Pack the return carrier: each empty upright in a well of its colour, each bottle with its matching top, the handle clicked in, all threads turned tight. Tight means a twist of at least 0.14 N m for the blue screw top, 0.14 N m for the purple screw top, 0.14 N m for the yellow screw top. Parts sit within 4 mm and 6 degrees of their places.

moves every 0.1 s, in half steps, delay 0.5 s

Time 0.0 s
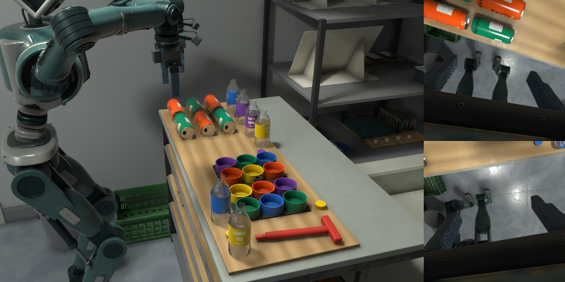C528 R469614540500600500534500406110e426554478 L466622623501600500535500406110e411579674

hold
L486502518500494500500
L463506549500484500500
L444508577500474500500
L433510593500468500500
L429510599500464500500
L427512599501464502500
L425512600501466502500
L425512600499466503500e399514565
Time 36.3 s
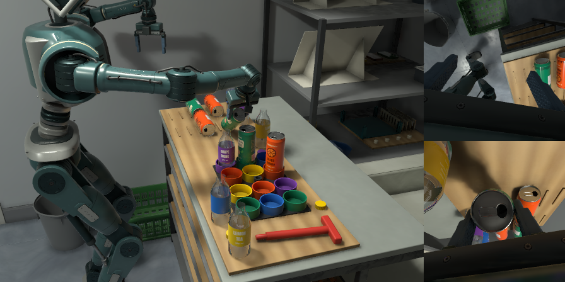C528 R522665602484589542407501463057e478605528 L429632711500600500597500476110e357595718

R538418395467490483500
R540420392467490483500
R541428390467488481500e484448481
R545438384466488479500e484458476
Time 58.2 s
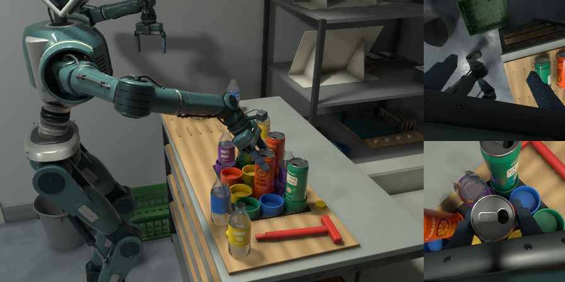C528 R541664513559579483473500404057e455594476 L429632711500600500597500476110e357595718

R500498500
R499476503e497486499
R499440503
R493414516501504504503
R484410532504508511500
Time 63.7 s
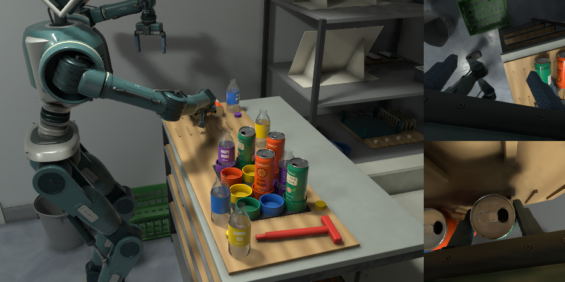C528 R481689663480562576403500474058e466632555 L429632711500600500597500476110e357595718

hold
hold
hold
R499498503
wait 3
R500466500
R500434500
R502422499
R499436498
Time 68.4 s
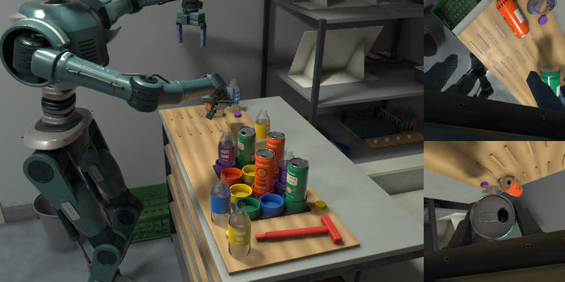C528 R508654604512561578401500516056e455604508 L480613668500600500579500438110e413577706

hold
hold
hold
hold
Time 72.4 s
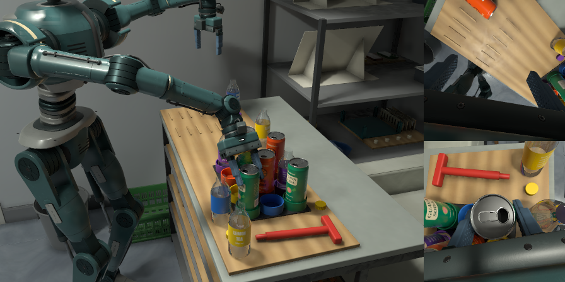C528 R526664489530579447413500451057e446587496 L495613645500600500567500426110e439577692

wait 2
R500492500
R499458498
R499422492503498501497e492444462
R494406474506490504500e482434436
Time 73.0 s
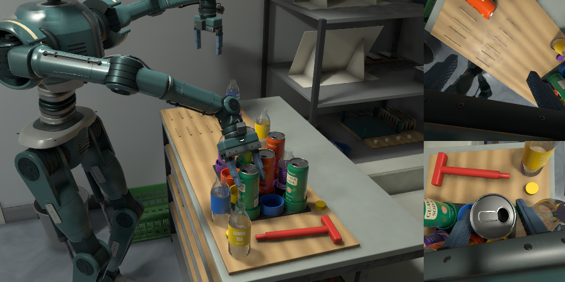C528 R526665489530579447413500451066e446587496 L495613645500600500567500426110e439577692

R488418453509482507497e469436420
R482450421515470511500
R477482397519460516497
R474504384520454518500
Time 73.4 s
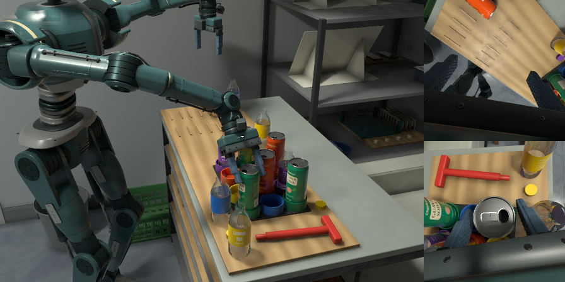C528 R526659489530579447413500451066e446585495 L495613645500600500567500426110e439577692

R472510384520454518497
R475518402515460518500
R480520426510468515497
R489518461505482509500
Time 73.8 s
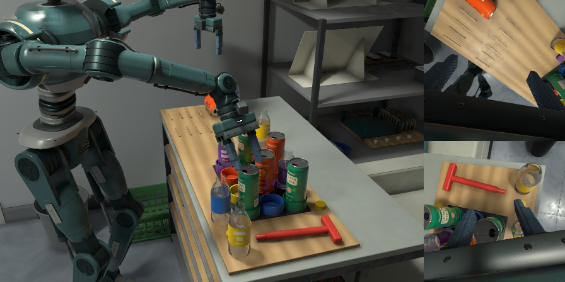C528 R523645477533585459422500437057e440572479 L495613645500600500567500426110e439577692

R497506486501494502497
hold
R500498500500500500497
hold
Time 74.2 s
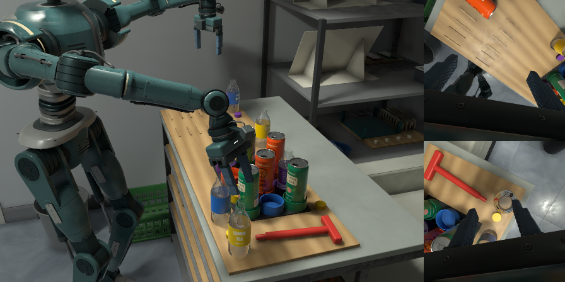C528 R518648455531593480444501417051e429575462 L495613645500600500567500426110e439577692

R500500500500500500497
R500504500
R500526500498500501500
R500550500
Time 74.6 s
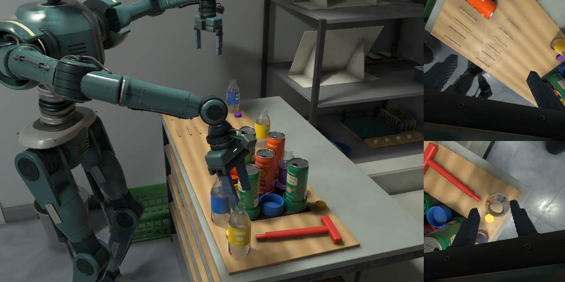C528 R517649451530594482448500415045e428577461 L495613645500600500567500426110e439577692

R501554502
R500540500500500500497
R500522500
R500508500500500500497
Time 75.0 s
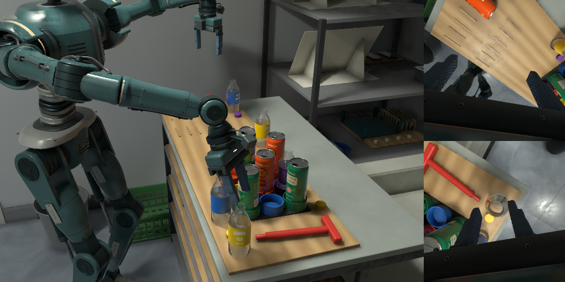C528 R517650451530594482448501415042e428578461 L495613645500600500567500426110e439577692

hold
R498500501500500500497
hold
R500500500500500500497
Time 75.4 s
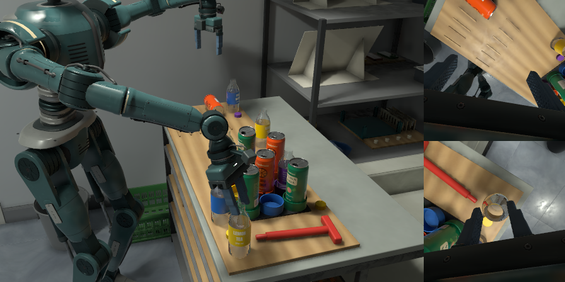C528 R517659451529594482448500414039e429583462 L495613645500600500567500426110e439577692

hold
R500500500500500500497
hold
R500500500500500500497
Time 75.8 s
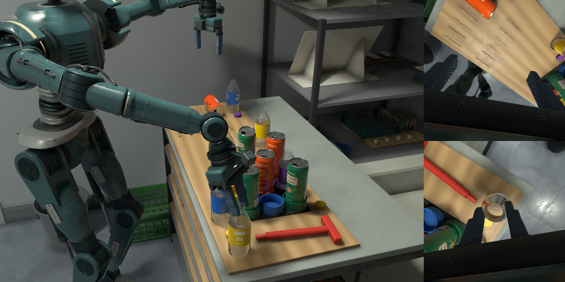C528 R516660451529594482448500414033e429583463 L495613645500600500567500426110e439577692

hold
R500500500500500500497
hold
R501494502500500500497
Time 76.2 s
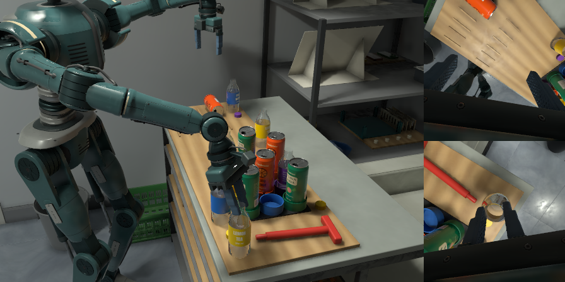C528 R517660451529594482448500414027e429583463 L495613645500600500567500426110e439577692

R502462512500498500497
R502426527500496500497
R503400546500494500500
R502396561500492500497
R506394571500490500500e502436510
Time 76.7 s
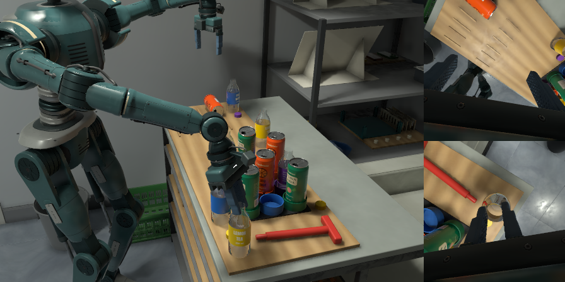C528 R517660451530594482448500414023e429583463 L495613645500600500567500426110e439577692

R506396571500490500500
R506396575501490502500
R504406582501490502500
R506434598500488500500
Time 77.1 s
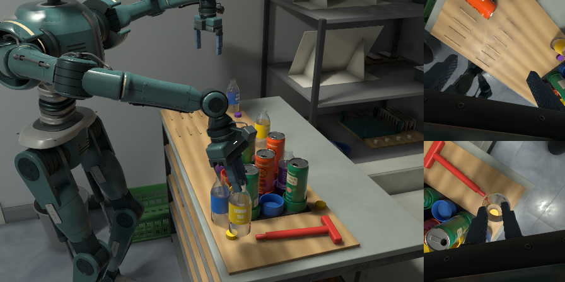C528 R517644458530594483451500413023e428576461 L495613645500600500567500426110e439577692

R508466613500486500500
R509492623500484500500
R510506619500484500500
R507526596500488500500
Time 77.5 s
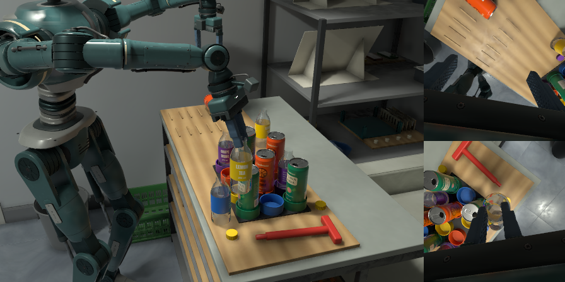C528 R519622474531594485457500410023e428563464 L495613645500600500567500426110e439577692

R505538567500490500500
R502530532
hold
R500500500
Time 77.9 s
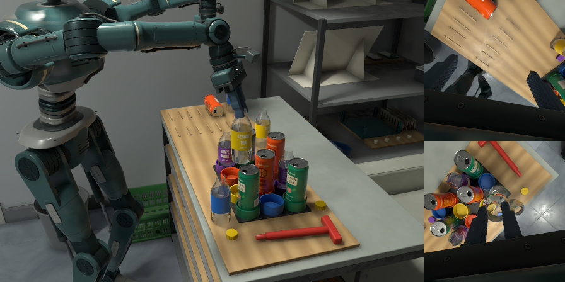C528 R520616497533594489467500406023e433558472 L495613645500600500567500426110e439577692

hold
R500506500
R500538500e503510501
R499572498
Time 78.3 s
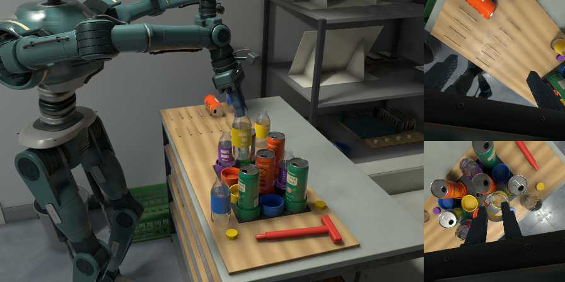C528 R521621509533594490472500404023e437561479 L495613645500600500567500426110e439577692

R500596500
R502600499501500497500
R500592500
R500576500
R500564500
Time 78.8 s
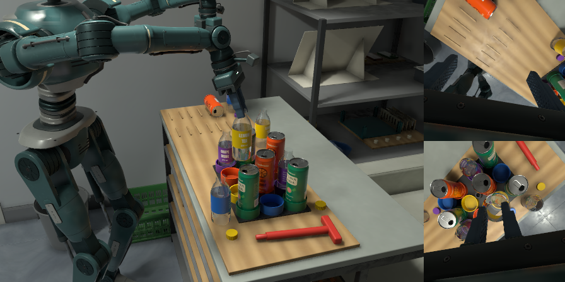C528 R521624509533594490472500404023e438561479 L495613645500600500567500426110e439577692

R500556500
R500544500
R500532500
R500518500
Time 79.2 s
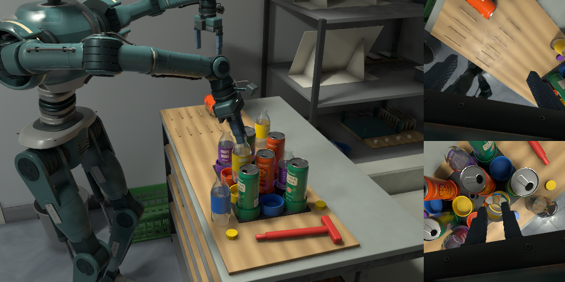C528 R521644509534594491472501404023e439571479 L495613645500600500567500426110e439577692

hold
hold
R500502500500500500513
hold
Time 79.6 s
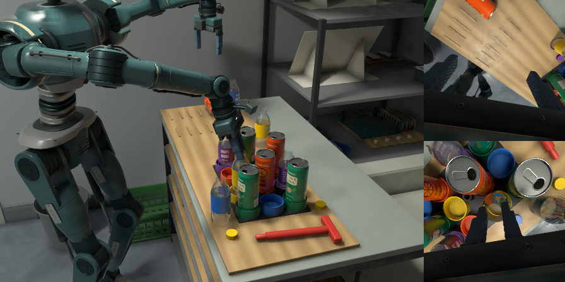C528 R521656509534594491472501404023e441577480 L495613645500600500567500426110e439577692

hold
hold
R497480497
R494446490499498498500
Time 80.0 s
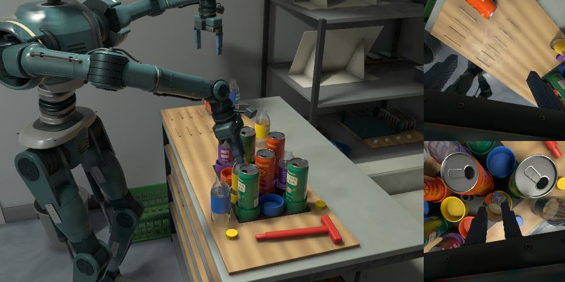C528 R521658509534594491473501404023e441579480 L495613645500600500567500426110e439577692

R485428473497492493506
R472436451497484486500
R456464427496478480500
R447490409496474474500e415476398
